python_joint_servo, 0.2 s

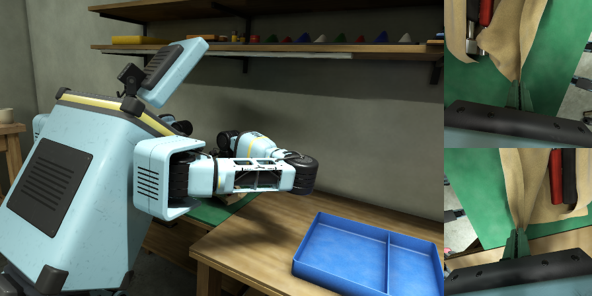R joints 120 49 -83 126 92 -92 -10, 416 -180 62, 0 5 -100, 100 -4 0, 3. L joints 121 24 -85 112 90 -92 -6, 437 47 60, -1 -5 -100, -100 6 0, 2. Torso joints 318. Base. Camera -428 -712 513, 81 53 -27, 56 -83 5
right.servo_j([2.098, 0.849, -1.452, 2.203, 1.606, -1.612, -0.182])
right.gripper.move(0.003)
left.servo_j([2.110, 0.425, -1.480, 1.952, 1.578, -1.605, -0.100])
left.gripper.move(0.002)
torso.move(0.318)
base.move(0.000, 0.000, 0.000)

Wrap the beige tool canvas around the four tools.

right.servo_j([2.097, 0.857, -1.477, 2.226, 1.593, -1.591, -0.168])
right.gripper.move(0.005)
left.servo_j([2.098, 0.440, -1.488, 1.983, 1.566, -1.597, -0.085])
left.gripper.move(0.005)
torso.move(0.319)
